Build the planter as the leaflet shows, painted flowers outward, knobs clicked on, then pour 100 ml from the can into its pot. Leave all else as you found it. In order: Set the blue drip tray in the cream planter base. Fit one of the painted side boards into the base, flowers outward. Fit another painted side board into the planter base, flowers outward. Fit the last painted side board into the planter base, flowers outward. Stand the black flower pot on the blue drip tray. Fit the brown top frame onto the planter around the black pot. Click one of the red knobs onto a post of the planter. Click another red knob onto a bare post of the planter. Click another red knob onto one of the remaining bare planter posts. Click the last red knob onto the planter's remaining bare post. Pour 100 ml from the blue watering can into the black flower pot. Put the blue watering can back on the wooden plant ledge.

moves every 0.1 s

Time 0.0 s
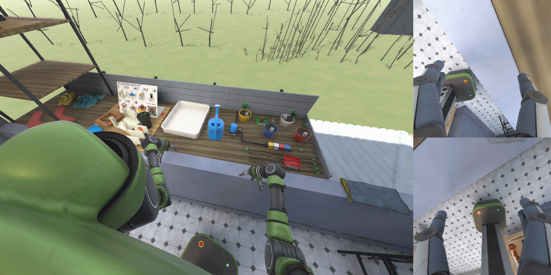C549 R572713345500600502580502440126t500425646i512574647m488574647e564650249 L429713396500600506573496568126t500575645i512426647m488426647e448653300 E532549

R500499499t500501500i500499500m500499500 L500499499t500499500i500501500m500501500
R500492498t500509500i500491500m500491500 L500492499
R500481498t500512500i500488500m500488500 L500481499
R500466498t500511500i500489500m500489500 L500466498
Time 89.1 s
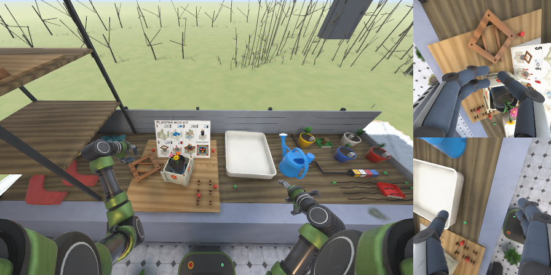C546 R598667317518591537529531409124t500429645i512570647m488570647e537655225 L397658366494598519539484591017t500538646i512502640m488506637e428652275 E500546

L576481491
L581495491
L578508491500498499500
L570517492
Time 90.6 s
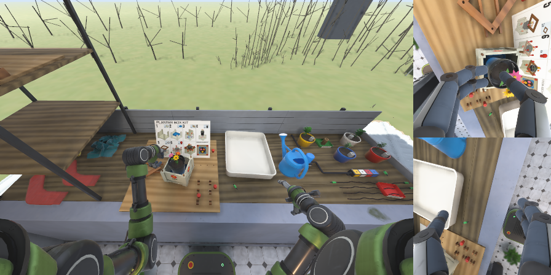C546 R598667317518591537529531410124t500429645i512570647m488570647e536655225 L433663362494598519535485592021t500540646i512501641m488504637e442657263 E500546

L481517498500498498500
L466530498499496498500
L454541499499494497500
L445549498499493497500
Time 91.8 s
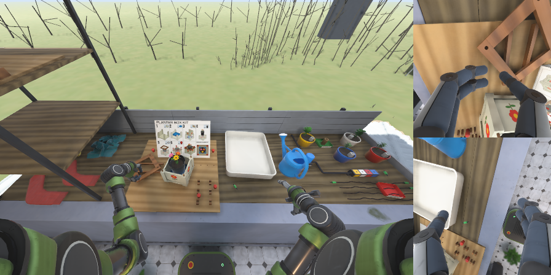C546 R598667317518591537529531410124t500429645i512570647m488570647e536655225 L390703362501599514515487598021t500540646i512501641m488504637e432656265 E500546

L474535497
L487522498
hold
hold
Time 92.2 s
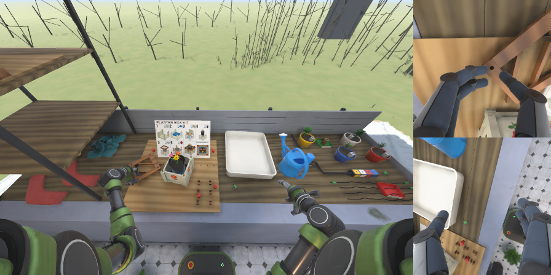C546 R598667317518591537529531410124t500429645i512570647m488570647e537655225 L382714361502599513511487599021t500540646i512501641m488504637e429655267 E500546

L500500499
hold
hold
Lt500520499i500502498m500498501
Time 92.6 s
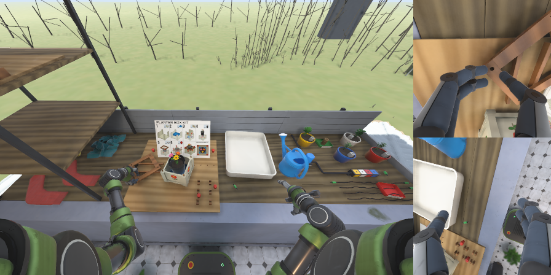C546 R598667317518591537529531410124t500429645i512570647m488570647e536655225 L381714361502599513511487599021t500540646i512501641m488504637e429655267 E500546

hold
Lt500519499
Lm500499501
hold
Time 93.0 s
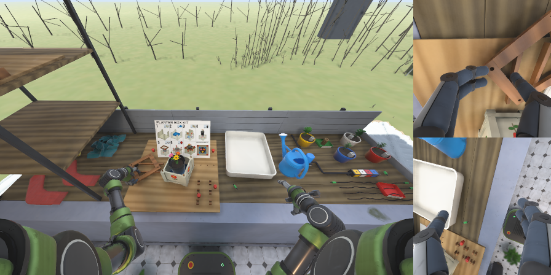C546 R598667317518591537529531410124t500429645i512570647m488570647e536655225 L381714361502599513511487599042t500562645i512502639m488502639e429655267 E500546

hold
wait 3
L500509498
L500519497
L501525498
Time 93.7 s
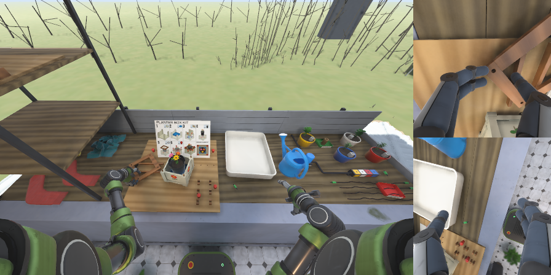C546 R598667317518591537529531410124t500429645i512570647m488570647e536655225 L381717361502599513511487599043t500562645i512502639m488502639e429655267 E500546

L501523500
L501516501
hold
L501503499
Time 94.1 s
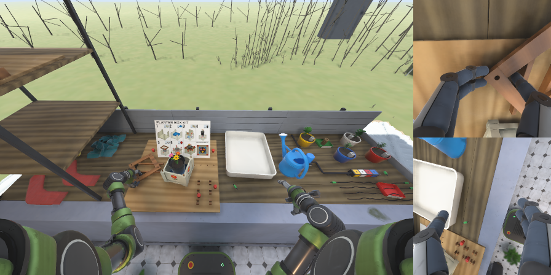C546 R598667317518591537529531410124t500429645i512570647m488570647e536655225 L381723361502599513511487599043t500562645i512502639m488502639e428655268 E500546

hold
hold
Lt500487500
hold
hold
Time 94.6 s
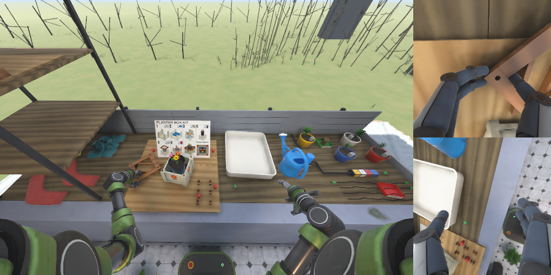C546 R598667317518591537529531410124t500429645i512570647m488570647e536655225 L381723361502599513511487599035t500554645i512502639m488502639e428655268 E500546

Lt500490500
Lt500488501m500502500
Lt500485500i500502499m500503499
Lt500484501i500504499m500505498
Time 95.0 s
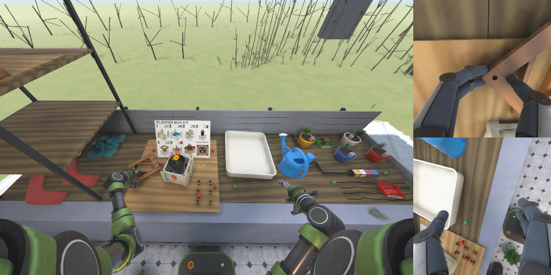C546 R598667317518591537529531410124t500429645i512570647m488570647e536655225 L381723361502599513511487599032t500549645i512500640m488500641e428655268 E500546

Lt500485500i500507497m500508496
Li500510495m500510494
hold
hold
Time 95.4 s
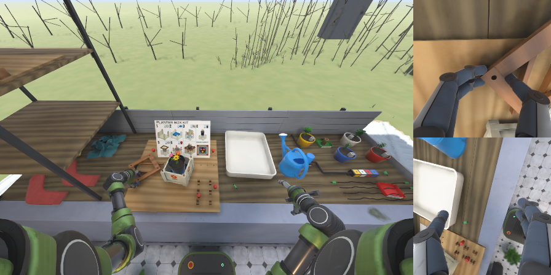C546 R598667317518591537529531410124t500429645i512570647m488570647e536655225 L381723361502599513511487599031t500547646i512500641m488500641e428655268 E500546

L500495499
L500490499
L500482499
L500477499
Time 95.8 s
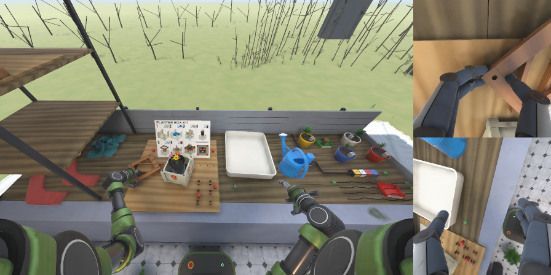C546 R598667317518591537529531410124t500429645i512570647m488570647e536655225 L381721361502599513511487599030t500548646i512500640m488500640e429655267 E500546

L501475499
L501476499501500500500
L501482499
hold
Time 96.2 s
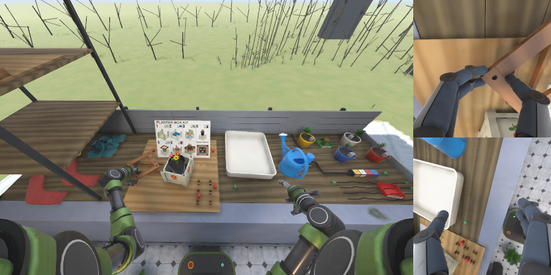C546 R598667317518591537529531410124t500429645i512570647m488570647e536655225 L381714361502599513511487599030t500548646i512500640m488500640e429655267 E500546

L500495499
hold
hold
hold
L501486499501503500500
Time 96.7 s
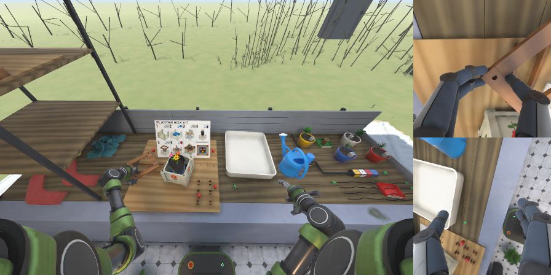C546 R598667317518591537529531410124t500429645i512570647m488570647e536655225 L381713361502599513511487599030t500548646i512500640m488500640e429655267 E500546

L501472499501507500500
L501452500501512500500
L501437500501516500500
L502425501501519500500
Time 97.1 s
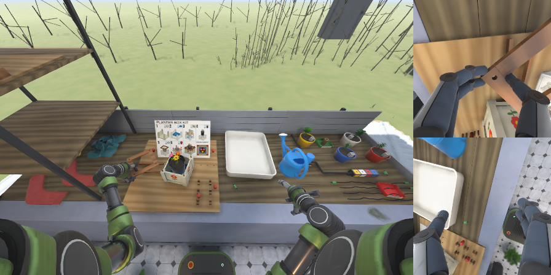C546 R598667317518591537529531410124t500429645i512570647m488570647e536655225 L381702361503599513521486597030t500548646i512500640m488500640e428654268 E500546

L503419501501520500500
L505416502501521500500
L509418503501522500500
L520426504501524500500
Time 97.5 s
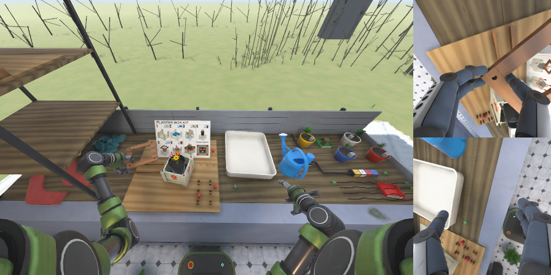C546 R598667317518591537529531410124t500429645i512570647m488570647e536655225 L383677362505599514541486590030t500548646i512500640m488500640e423651274 E500546

L532438504501525500500
L547456503500525499500
L558473502500524499500
L567486502500523499500
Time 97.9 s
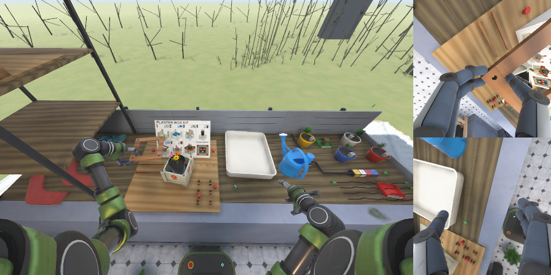C546 R598667317518591537529531410124t500429645i512570647m488570647e537655225 L392662364508599512561485578030t500548646i512500640m488500640e421648280 E500546

L570494502501522500500
L570498502501521500500
L565501502501519500500
L553505502501515499500
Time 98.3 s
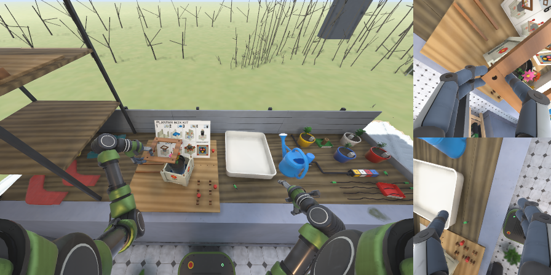C546 R598667317518591537529531409124t500429645i512570647m488570647e536655225 L415660365510599510579486560030t500548646i512500640m488500640e428650281 E500546

L538509501500511499500
L522509500
hold
hold
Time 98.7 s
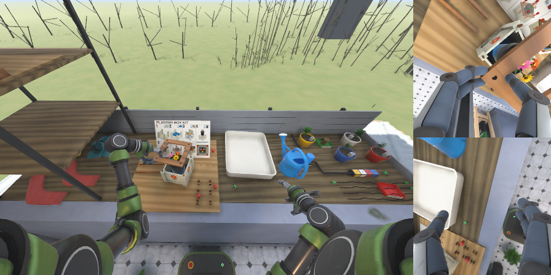C546 R598667317518591537529531410124t500429645i512570647m488570647e536655225 L425663365511599509584486552030t500548646i512500640m488500640e431651280 E500546

hold
L501499499501500499500
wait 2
L500505499
L500512499
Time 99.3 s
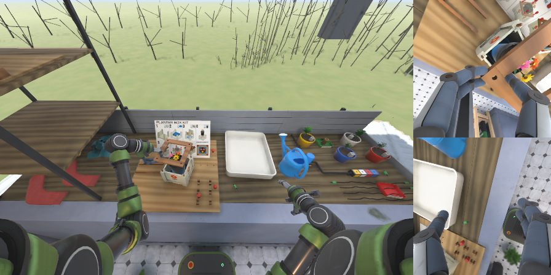C546 R598667317518591537529531410124t500429645i512570647m488570647e536655225 L425663366512599510584485552030t500548646i512500640m488500640e431651280 E500546

L500518499
L500521499
L501522499
L501523499
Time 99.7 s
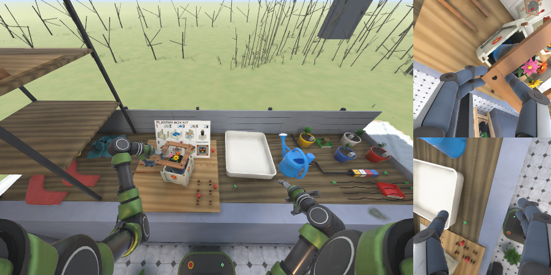C546 R598667317518591537529531410124t500429645i512570647m488570647e536655225 L425670366512599509584485552030t500548646i512500640m488500640e432652278 E500546

L501523499
L501523498
L500523498
L500523498
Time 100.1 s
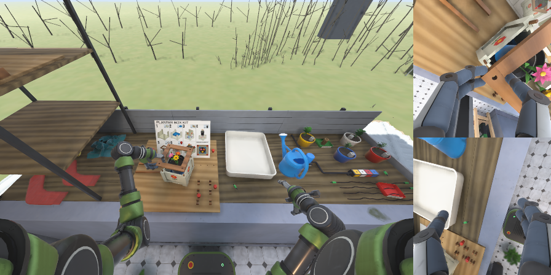C546 R598667317518591537529531410124t500429645i512570647m488570647e536655225 L425677366512599509584485552030t500548646i512500640m488500640e433653275 E500546

L500522499501500500500
L500521499
L500514499
hold
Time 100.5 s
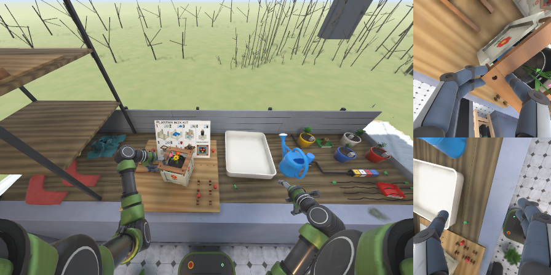C546 R598667317518591537529531410124t500429645i512570647m488570647e536655225 L425684366512599510584485552030t500548646i512500640m488500640e434654273 E500546

L500502499
hold
hold
hold
L501504498
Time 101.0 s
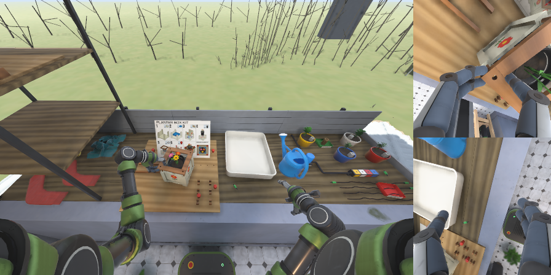C546 R598667317518591537529531410124t500429645i512570647m488570647e536655225 L425685366512599510584485552030t500548646i512500640m488500640e434654273 E500546

L501509498
L501513498
L500514499
L500512499
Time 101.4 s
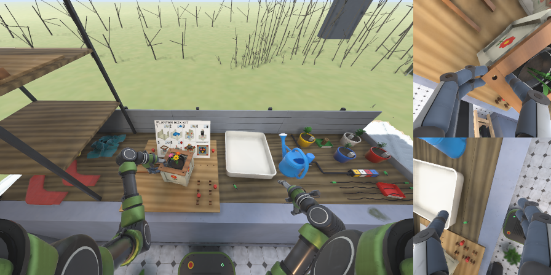C546 R598667317518591537529531410124t500429645i512570647m488570647e536655225 L425688366512599510584485552030t500548646i512500640m488500640e434654272 E500546

L500510499
L500510499
L501511499
L501513499
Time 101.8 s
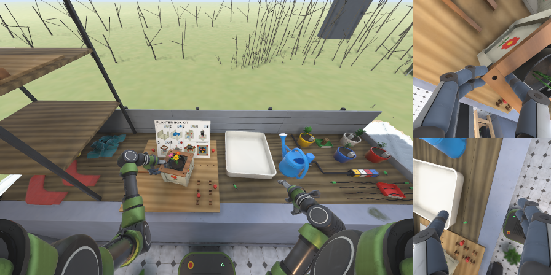C546 R598667317518591537529531410124t500429645i512570647m488570647e536655225 L425692366512599510584485552030t500548646i512500640m488500640e435654272 E500546

L501513498
L500510498
hold
hold
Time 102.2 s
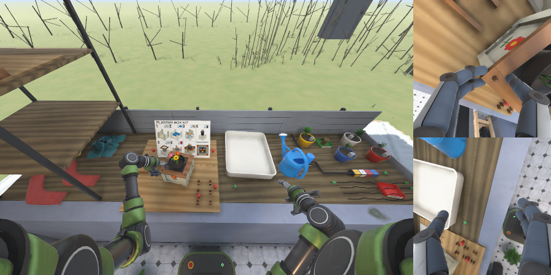C546 R598667317518591537529531410124t500429645i512570647m488570647e536655225 L425695366512599510584485552030t500548646i512500640m488500640e435655271 E500546

hold
hold
L501499499t500506500i500497503m500494505
Lt500509500i500495504m500492505
Lt500511499i500494504m500491505
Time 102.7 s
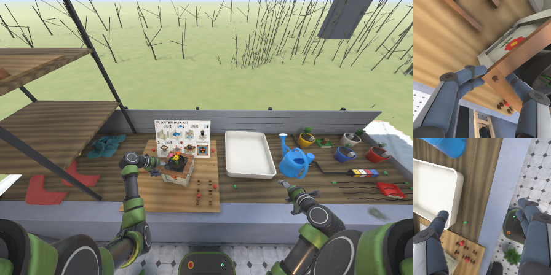C546 R598667317518591537529531410124t500429645i512570647m488570647e536655225 L425696366512599510584485552034t500550646i512500641m488499642e435655271 E500546

Lt500507500m500494504
L500500499t500499500i500500499m500501500
Lt500496500i500502499m500504498
Lt500495500m500505497
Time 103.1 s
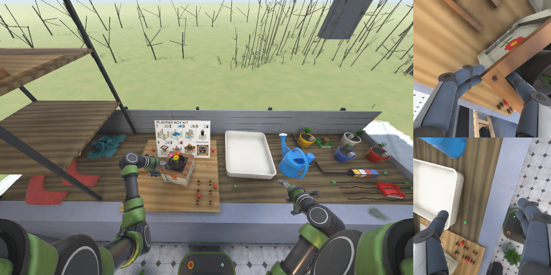C546 R598667317518591537529531410124t500429645i512570647m488570647e536655225 L425696366512599510584484552046t500557646i512496644m488493646e435655271 E500546

Lm500504498
hold
hold
L501493499
L500486499
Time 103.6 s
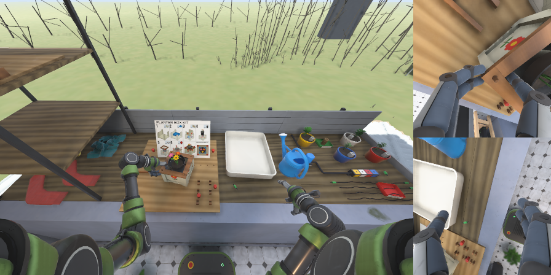C546 R598667317518591537529531410124t500429645i512570647m488570647e536655225 L425695366512599510584484552039t500554646i512497643m488497643e435655271 E500546

L498478498
L496473497
L495473496
L496476496
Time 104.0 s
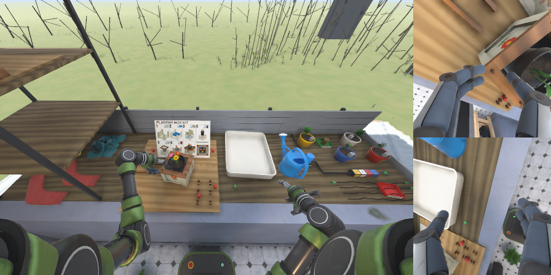C546 R598667317518591537529531410124t500429645i512570647m488570647e536655225 L424688365512599510584484552039t500554646i512497643m488497643e434654272 E500546

L497483497
hold
hold
hold
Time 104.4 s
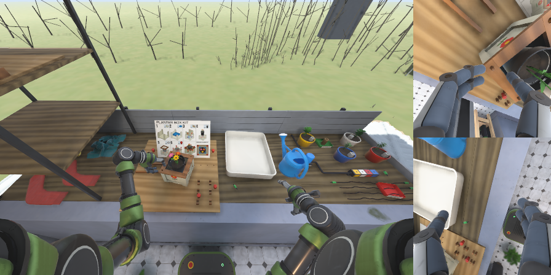C546 R598667317518591537529531410124t500429645i512570647m488570647e536655225 L423684365512599510584484552039t500554646i512497643m488498643e434654273 E500546

hold
L509499497504506505500t500497499i500481503m500481503
L518499496509513511500t500489500i500474504m500474504
L531500493516524520500t500489500i500476503m500476503
L541500491521532527500t500488500
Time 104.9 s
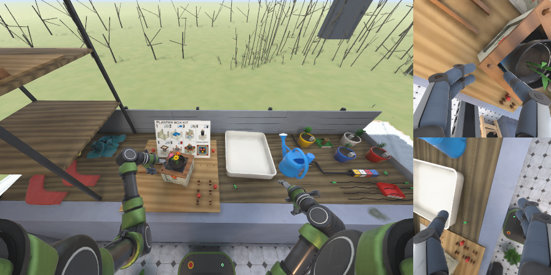C546 R598667317518591537529531409124t500429645i512570647m488570647e537655224 L427685364505599516590489541052t500546646i512477647m488477647e437655269 E500546

L548500486523540531500t500488500
L551500481524544533500t500488500
L550500475522546533500t500498499i500502499m500502499
L548500470521547533500t500492498i500508498m500508498
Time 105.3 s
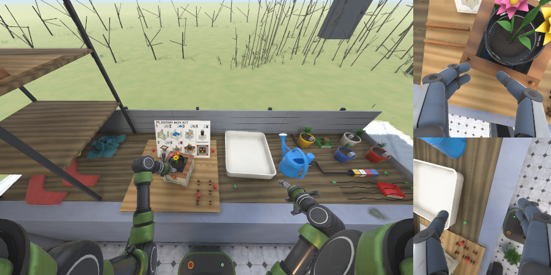C546 R598667317518591537529531409124t500429645i512570647m488570647e536655225 L441685360485589543599517499045t500534646i512471647m488472646e444659255 E500546

L545500468519547532500t500497500i500501500m500501500
L543501467517548531500t500490498i500504499m500504499
L541501468515547529500t500499501i500495501m500495501
L540501470513547529500
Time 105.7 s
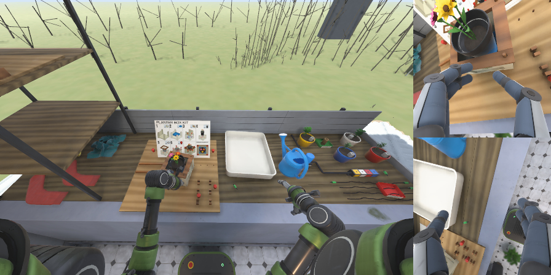C546 R598667317518591537529531409124t500429645i512570647m488570647e536655225 L455685352485573567576552461035t500527644i512475646m488476646e445659239 E500546

L539500472512546528500i500496501
L538500476511546528500
L538501484510545527500
L538500494510544527500
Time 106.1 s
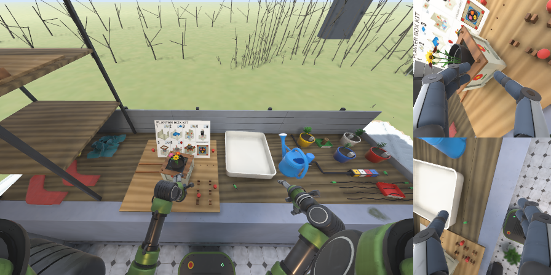C546 R598667317518591537529531410124t500429645i512570647m488570647e536655225 L467684344501561579531575442041t500530645i512471647m488471646e442658229 E500546

L540501504510543527500
L540500512510543527500
L542500517510543527500
L542500518509542528500
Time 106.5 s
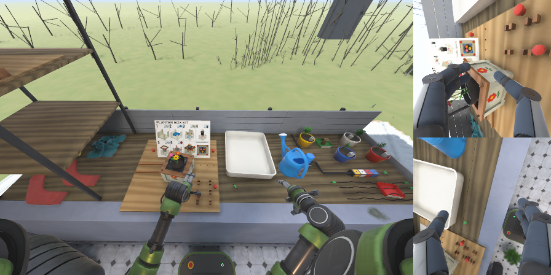C546 R598667317518591537529531410124t500429645i512570647m488570647e536655225 L480685347521556580481583447041t500530645i512471647m488471646e441659233 E500546

L543499519509542529500
L543500519508542530500
L542504518506542532500
L541509515504542534500
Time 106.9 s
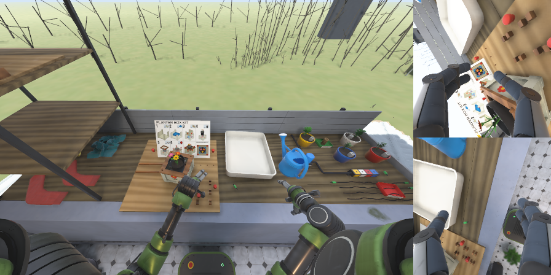C546 R598667317518591537529531410124t500429645i512570647m488570647e536655225 L492685352537557573442576469041t500530645i512471647m488471646e445659243 E500546

L537519510500542537500
L534527505497543539500
L532534501494543541500
L530537498491543541500
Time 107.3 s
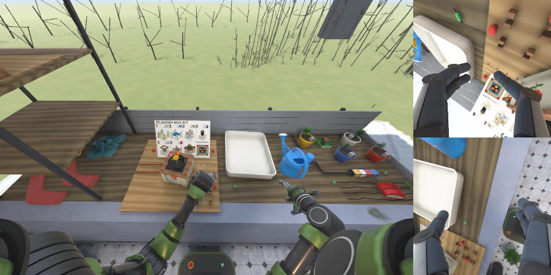C546 R598667317518591537529531409124t500429645i512570647m488570647e536655225 L505693355540575552409541509041t500530645i512471647m488471646e452659254 E500546

L529538497489541541500
L526537497488538538500
L520535498490530530500
L514530498492521521500
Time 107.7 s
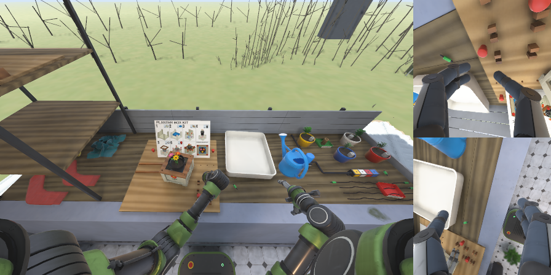C546 R598667317518591537529531409124t500429645i512570647m488570647e536655225 L513705354521593529411506545041t500530645i512471647m488471646e462656264 E500546

L507521498
L502511498498505505500
hold
L499501499500501500500
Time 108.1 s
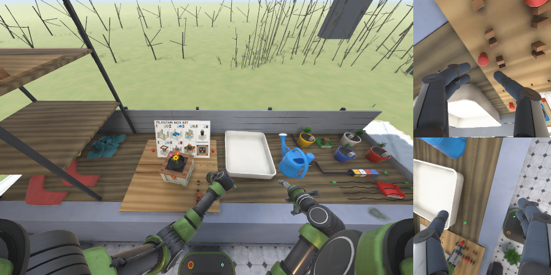C546 R598667317518591537529531410124t500429645i512570647m488570647e536655225 L515710354514596523415500553041t500530645i512471647m488471646e465654266 E500546

hold
hold
L499510499
L499520499
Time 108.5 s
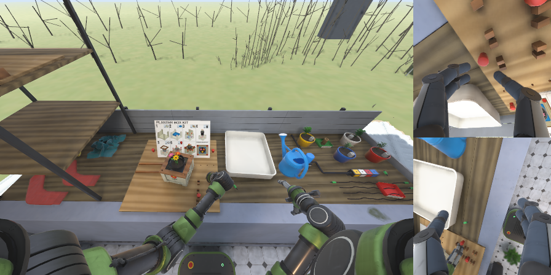C546 R598667317518591537529531410124t500429645i512570647m488570647e536655225 L515711354514596523416500554041t500530645i512471647m488471646e465654267 E500546

L498528499
L498528499
L498520499
L499511498
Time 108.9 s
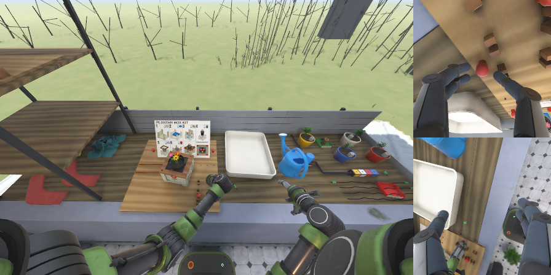C546 R598667317518591537529531410124t500429645i512570647m488570647e536655225 L515718354514596524415499553040t500529645i512471647m488471646e465654267 E500546

hold
Lt500502501
hold
hold
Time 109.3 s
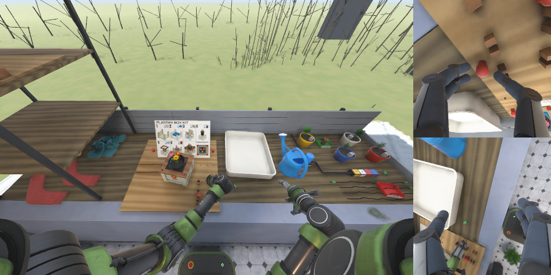C546 R598667317518591537529531410124t500429645i512570647m488570647e536655225 L515719355514596525415498553041t500529645i512471647m488471646e466654268 E500546

Lt500497501i500505500m500505500
hold
Li500505500
Lt500496500i500505500m500505500
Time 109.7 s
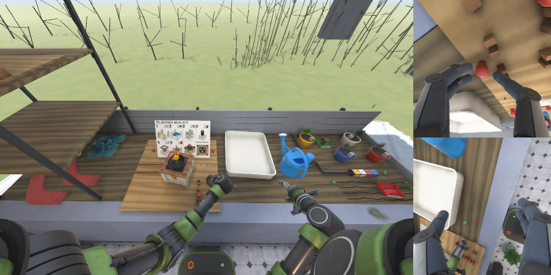C546 R598667317518591537529531410124t500429645i512570647m488570647e536655225 L515719354513596524415498553034t500527645i512476647m488475646e466654267 E500546

Lt500496500i500505500m500504500
Lt500496500i500505500m500504500
Li500505500m500504500
Lt500497501i500505500m500504500
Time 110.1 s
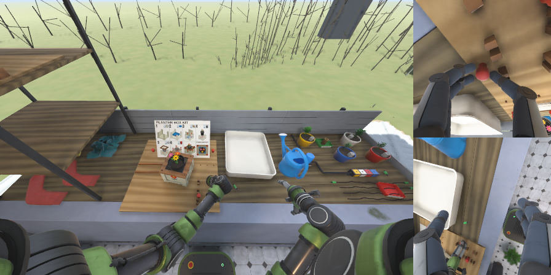C546 R598667317518591537529531410124t500429645i512570647m488570647e536655225 L515721354514596523416500554024t500521645i512481647m488480646e465654267 E500546

Lt500496500i500505500m500504500
Lt500496500i500505500m500504500
Lt500498500i500505500m500504500
Lt500501500i500500499m500505500
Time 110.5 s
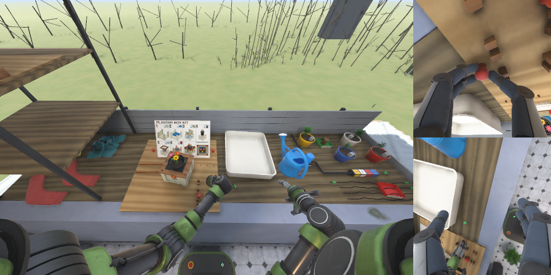C546 R598667317518591537529531410124t500429645i512570647m488570647e536655225 L515720354515596523416500554018t500519645i512484647m488483647e465654267 E500546

Lt500491497i500507497m500506498
Lt500480492i500514494m500512495
Lt500476489i500517493m500515493
Lt500482492i500513495m500512495
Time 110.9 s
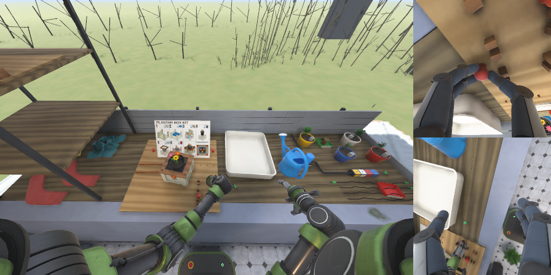C546 R598667317518591537529531410124t500429645i512570647m488570647e536655225 L515720354515596523416500554014t500517645i512486646m488485646e465654267 E500546

Li500515495m500514495
Lt500484493m500514494
Li500515494
hold
